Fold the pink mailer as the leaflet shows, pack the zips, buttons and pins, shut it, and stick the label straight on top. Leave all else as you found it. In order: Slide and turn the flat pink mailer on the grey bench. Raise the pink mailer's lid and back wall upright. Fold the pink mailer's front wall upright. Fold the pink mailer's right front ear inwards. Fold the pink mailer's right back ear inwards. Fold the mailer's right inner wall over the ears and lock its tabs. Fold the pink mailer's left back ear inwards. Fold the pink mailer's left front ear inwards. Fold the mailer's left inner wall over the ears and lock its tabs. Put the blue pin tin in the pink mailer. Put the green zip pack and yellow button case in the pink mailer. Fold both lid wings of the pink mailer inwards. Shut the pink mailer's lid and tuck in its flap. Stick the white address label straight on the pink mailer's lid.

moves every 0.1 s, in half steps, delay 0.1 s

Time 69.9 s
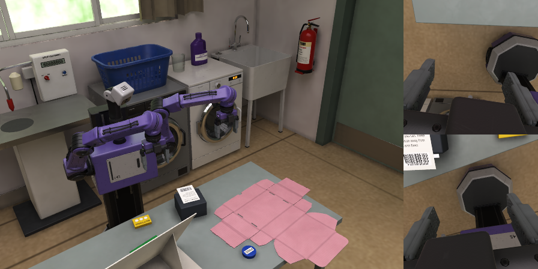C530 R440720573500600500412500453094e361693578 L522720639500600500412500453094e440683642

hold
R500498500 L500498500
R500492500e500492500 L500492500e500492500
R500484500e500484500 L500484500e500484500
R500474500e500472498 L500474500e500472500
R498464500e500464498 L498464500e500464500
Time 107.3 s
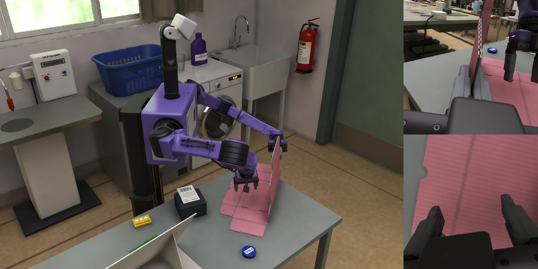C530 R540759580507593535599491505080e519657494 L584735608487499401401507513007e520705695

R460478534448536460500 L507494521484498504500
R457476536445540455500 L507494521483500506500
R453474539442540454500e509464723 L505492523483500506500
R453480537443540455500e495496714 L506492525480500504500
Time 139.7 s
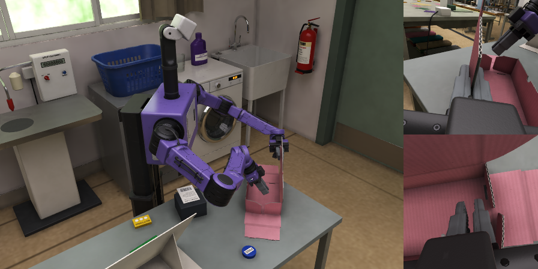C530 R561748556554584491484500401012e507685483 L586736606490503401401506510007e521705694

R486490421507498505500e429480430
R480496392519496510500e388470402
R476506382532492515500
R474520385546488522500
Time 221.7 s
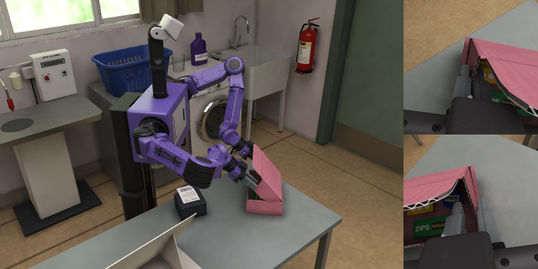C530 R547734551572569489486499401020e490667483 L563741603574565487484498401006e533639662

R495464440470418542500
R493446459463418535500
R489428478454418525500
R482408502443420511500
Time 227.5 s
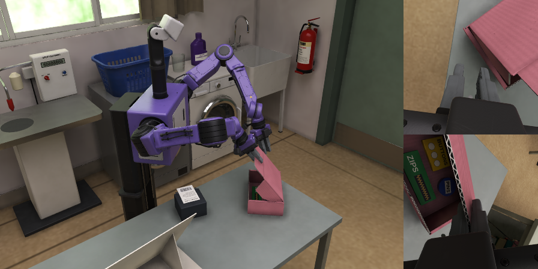C530 R556720574561579491578438489006e502642506 L572732612525594478418508443020e523632684

L580538420490576521500
L570554394471570509500
L556568375457564499500
L543578363449554493500
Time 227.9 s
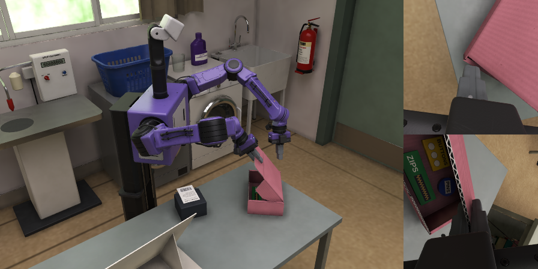C530 R556720574561579491578438489006e502641506 L586738599500595468401495485000e536655672

L526584363453546490500
L503588366461534492500
L483582381474522494500e498598418
L479558417e494564446
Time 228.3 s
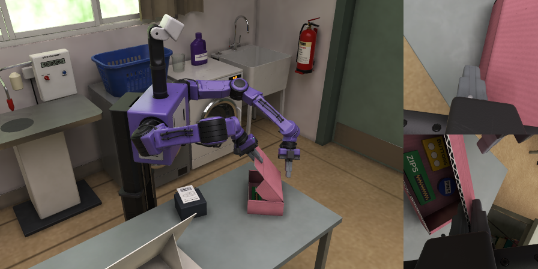C530 R556720574561579491578438489006e502641506 L591749580493586449401497510000e538671662

L486532454493504495500
L494512483
hold
hold
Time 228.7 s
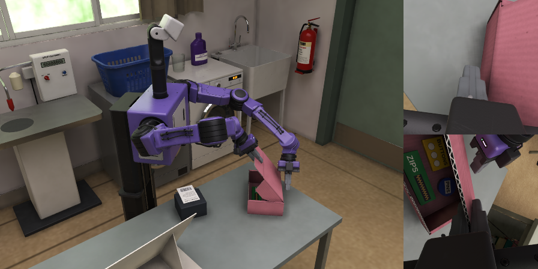C530 R556720574561579491578438489006e502641506 L588756570492582444401500515000e538679655

L496506501
R500502500501500496500 L492510502500498500500
R498506498500498480500 L488514503
R493512497497498458500e510508516 L486514503500496500500
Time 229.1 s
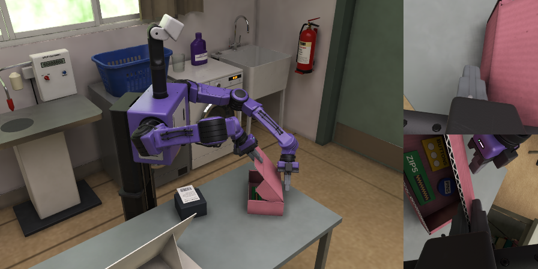C530 R556720574562578490577437489006e502641506 L587757570492582443401500514000e538679656

R489516498492498438500e522520536
R491516498491498424500e534538558
R496516499489500416500e543560572
R500516500489500414500e545584574
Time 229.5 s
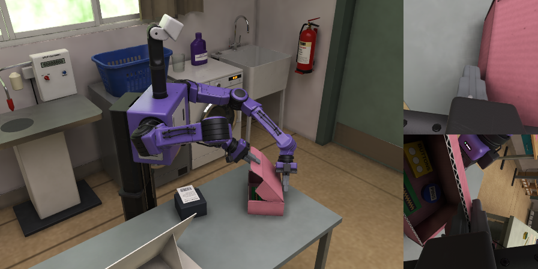C530 R553722574584554489553416493006e504643510 L586758570493582443401500513000e538679657

R502514502491500424500e538592567
R503510503494500444500
R505504503499500486500
R506498501503500524500
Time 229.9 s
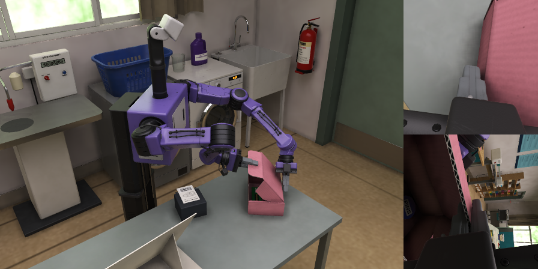C530 R553724574597518487518402498006e510656520 L586758570492582444401500513000e538679657

R508492500508500552500
R508490500508500562524e467420454
R506490501507500548500e473446461
Re484474473
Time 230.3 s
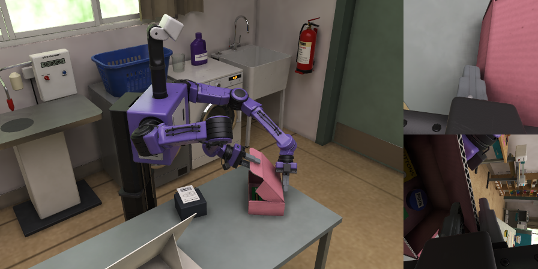C530 R554723574590543488542410495031e508647517 L586758570492582444401500513000e538679657

R500496502503500512500
R497496503
R474484504
R450470507500500502500
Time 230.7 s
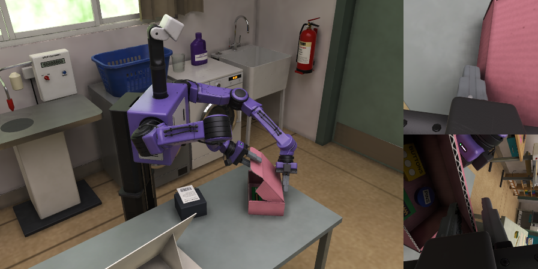C530 R554722574586550489549413494030e506644514 L586759570492582444401500513000e538679657

R438464508501500506500
R443464509501500514500
R461472507503500532500e478476466
R477478507506500552500e472484449
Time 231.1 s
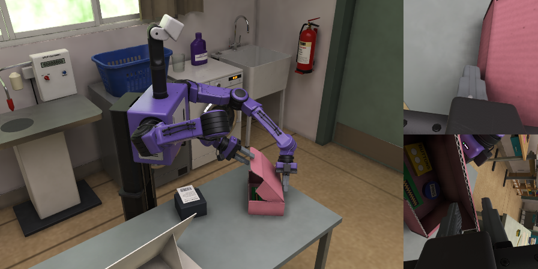C530 R545717576584554489553416493030e504639513 L586759570492582444401500513000e538679657

R493484506510500570500e471498437
R501486506511500584500e477506446
R506484509514500589500e487516462
R505482511514500589470e500522482
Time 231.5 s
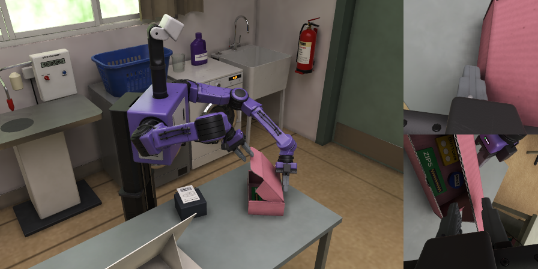C530 R543714576557581491581442490030e500638505 L586759570493582444401500513000e538679657

R503486512513498565500e505518495
R500490508
R497496505504498516500
hold
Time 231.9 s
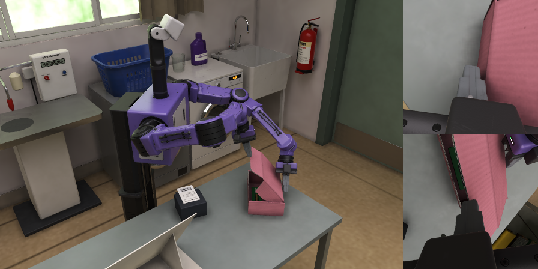C530 R544712577527596497595473487000e500640503 L586759570492582444401500513000e538679657

R498500500
hold
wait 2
R502512491500496500500
R503522485500492500500
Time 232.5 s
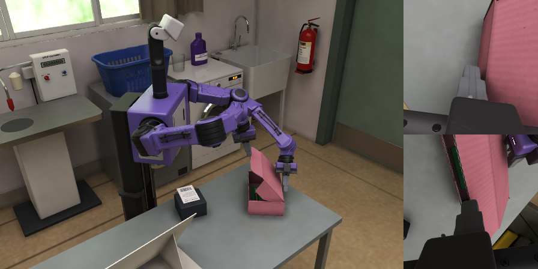C530 R544712578526597497596474488000e500640503 L586759570493582444401500513000e538679657

R501530485 L500502498498496500500
R494534491500496498500 L499504496498492500500
R487544497498498484500e503518493 L499506496
R482556500497500470500e505518497 L497510497
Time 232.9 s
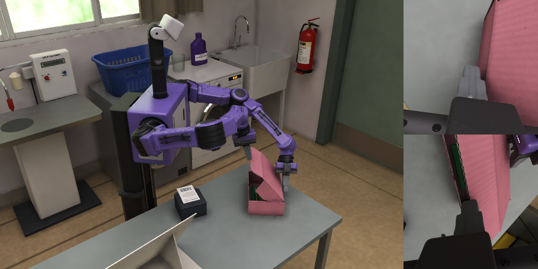C530 R544716576526597497596474491000e500642501 L586759570493582443401499511000e538679657

R480570500497500458500e509518504 L497514497
R482578500496500454500e518524516 L499518496
R485584499497500451500e525532527 L499522496
R490586502498500453500e531542538 L501524496500498498500
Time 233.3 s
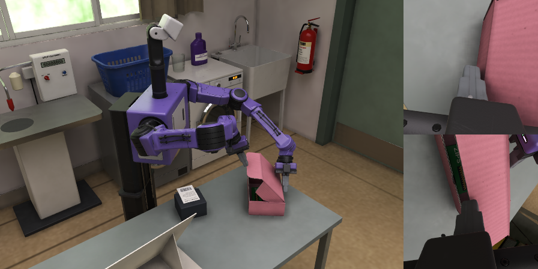C530 R540725576544590495589456492000e501645502 L585759570494582443400499510000e538679657

R498584502498500455500e533550546 L500524498
R507578503497500460500e532558544 L500522498
R518568500498500464500 L500522498
R529558500497500470500 L500520498
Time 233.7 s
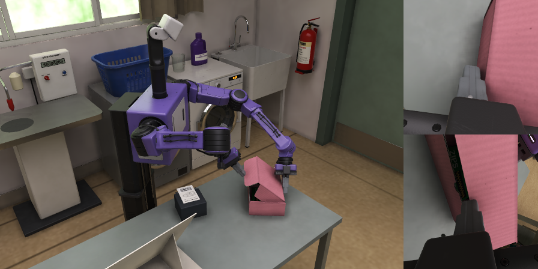C530 R538739576564577494576436493000e506652508 L586761570494582444400499509000e537680656

R534546498499500476500 L500518498
R536536498498500482500 L500518498
R534524498498500484500 L500518498
R532516497499500488500 L500518498
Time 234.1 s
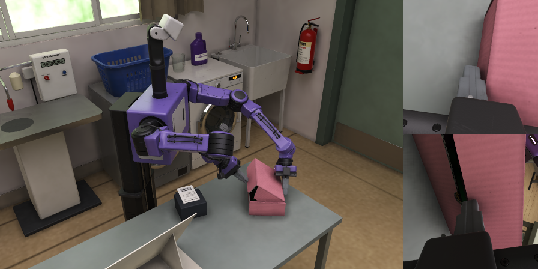C530 R542747576575566493566425494000e509660513 L586763570494583444400499509000e537681656

R523512491500500492500 L500522498
R515512484 L500528498
R508512480500500498500 L500534498
R505510476 L500536498
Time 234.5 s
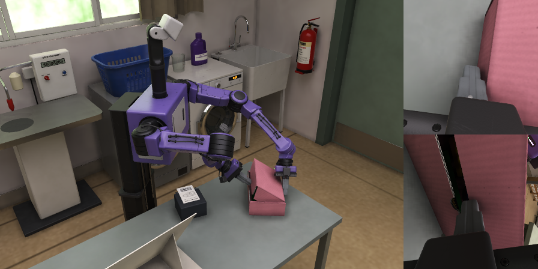C530 R546749575578562493562421494000e509662514 L586763570494583444400499509000e537681655

R504508474 L500534498
R504506474 L497532497
R504504474 L497530497
R504502472
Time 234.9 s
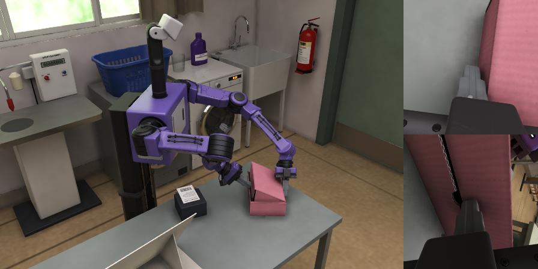C530 R545750571579562494561421495000e508662511 L586765570494583445400498508000e537683653

R506500472e491500477
R506500474e492500481
R506500480
L498522498
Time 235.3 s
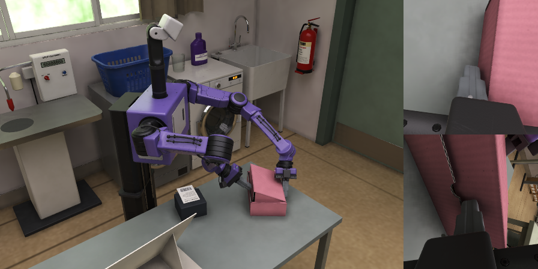C530 R545750568578562494561421495000e507661509 L586766570494583445400498508000e537683653

hold
hold
hold
hold
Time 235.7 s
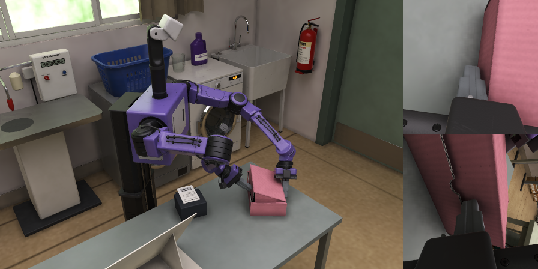C530 R545750567578562494561421495000e507661508 L586766570494583445400498508000e537683653

hold
R507500494
R493496495 L501520496495498495500
R481490498498502502500 L505522493495494495500
R479468515500500518500
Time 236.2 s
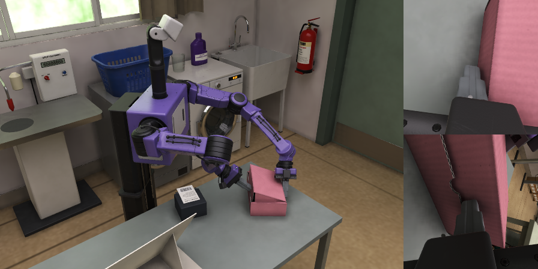C530 R544750567578562494561421495000e507661508 L586766570494583445400498508000e537683653

R485452534502496536500
R505446542504494552500e483426489
R525458537503494561500e483438489 L501510494495498497500
R543486525505494558500
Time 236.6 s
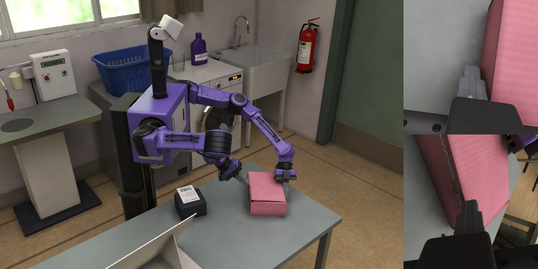C530 R542744571568573494572431495000e506653507 L586768570496583444400499506000e537684653

R549512516507496548500 L503504495
R541538507506498534500 L507470496
R527554502 L512430499498498498530
R515558501 L515396513
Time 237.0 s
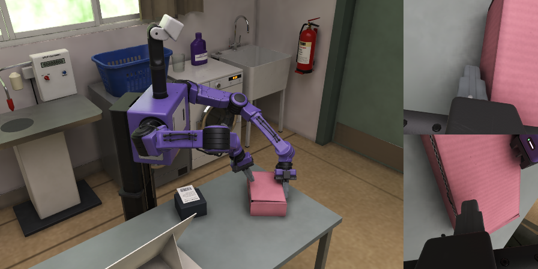C530 R549744574546589497589454495000e505651507 L586767569496583444400499506000e537683654

R506552501 L511382532
R500536500 L508384554
R500514498e501516496 L506392570498500498500e495438585
R504474489502500502500 L499404584494502499500
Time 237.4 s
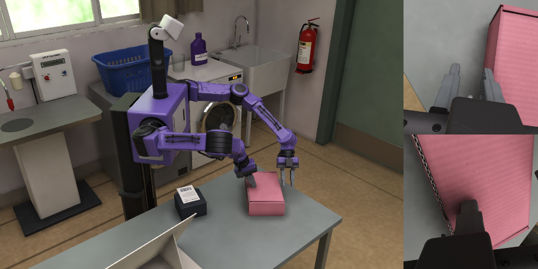C530 R551753574543590498590457495000e507655509 L589750573497582443400500505030e538672662

R510436473504498501500 L492414594490502500500
R521418448508496500500 L482424602482502502500
R526420424512494499500e441466409 L473434609476500501500
R536432404514494499500e427480393 L468442614470500503500
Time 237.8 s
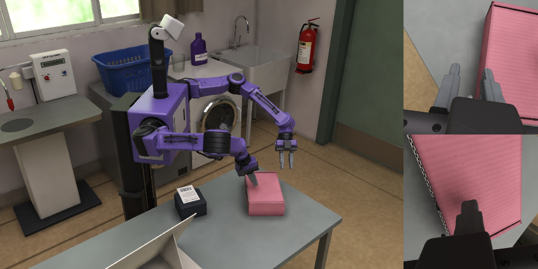C530 R552746570542591500591458495000e504652503 L588736587497579439400501505030e535665679

R543442390516492498500e419496393 L469450609470500503500
R545446381518492498500e414504400 L477466581476502501500
R544452386518492498500e417508414 L486482546486502501500
R532464415e440508442 L494492518
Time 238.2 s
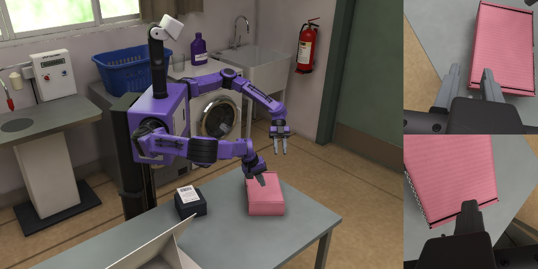C530 R558736554542590509591458495000e491650487 L584727604497569428400500504030e525666698

hold
R508494480
R503498495
hold
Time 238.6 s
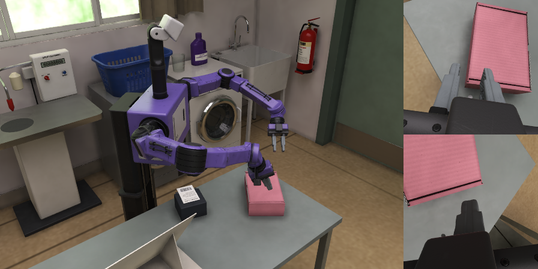C530 R562731543543589515590457495000e484651480 L583726606496567426400500505030e524666700

hold
hold
L492502494499500504500
L476506483497498515500
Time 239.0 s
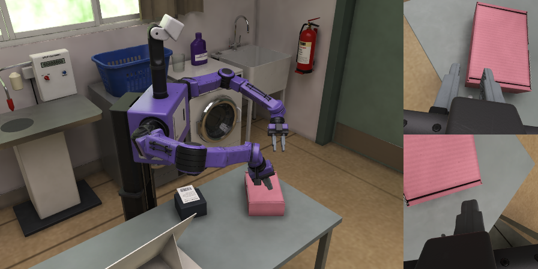C530 R562731543543589515590457495000e484651479 L583726606496567426400500505030e524666700

L450512468497496531500
L419518451495492550500
L387522433495490571500
L355522420498488593500e519504473
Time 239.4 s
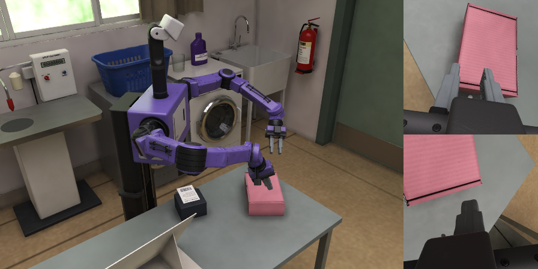C530 R562731543543589515590457495000e484651479 L577728602489565425401486503030e525667699

L327518416503484612500e525502464
L305510419511482631500e527504457
L289502427523482649500e528504453
L281492437537482664500e528506451
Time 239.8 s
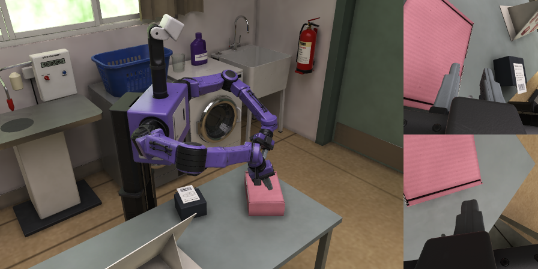C530 R562731543543589515590457495000e484650480 L551731589462551423424435495030e528668694

L281480447550484675500e528508444
L292472459564484682500e528508440
L309468469577488686500e526506441
L332468481587490687500e523508439
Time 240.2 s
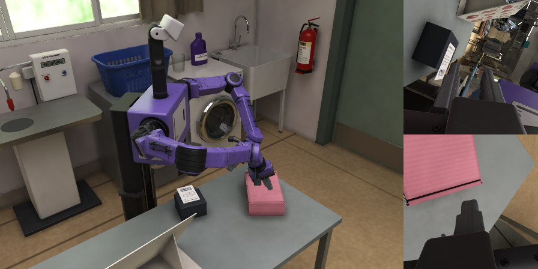C530 R562731543543589515590457495000e484651480 L513728579434515426518408465030e533669683

L356474487595494686500e521508440
L381484492600496680500e519504440
L403498497601496674500e517506439
L422512501600494662500e513504442
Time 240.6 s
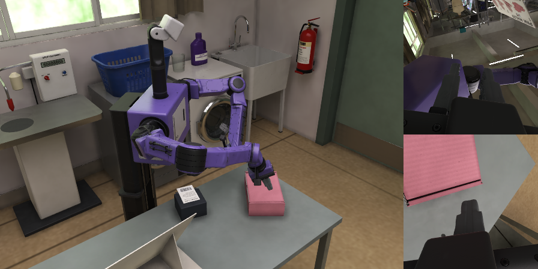C530 R562731543543589515590457495000e484651480 L491725577436488424576478439030e536670676

L440526507595492651500e510506444
L454536513590490636500e507504449
L463544517582488619500e507500457
L471546519572486603500e504502464
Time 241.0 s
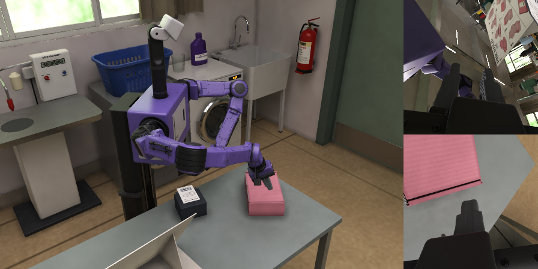C530 R562731543543589515590457495000e484651480 L480727578452483414555571456030e538670667

L478544519562486582500e503500467
L484538518547488565500e502502473
L487528515535492545500e502498481
L492518510520494526500e501500487
